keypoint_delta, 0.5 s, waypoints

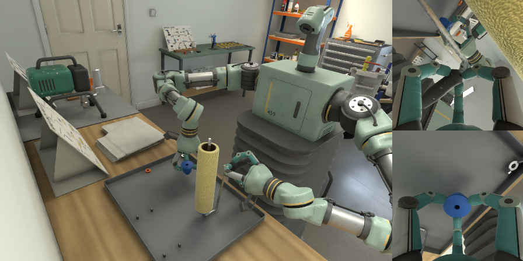R 0 597 747, 0 100 0, 78 0 62, 44, tips 0 -32 136, 26 14 132, -25 14 132. L 138 483 626, -62 12 77, -77 -25 -59, 23, tips 0 17 129, 21 -10 131, -16 -6 131. Base. Camera 654, 3 50 87, 100 -6 0

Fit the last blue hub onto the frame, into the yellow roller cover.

R499369500513500510489500491t500505497i495497498m506497498 L500500500512503508489496491t501498499i476507483m520501487 B500500500
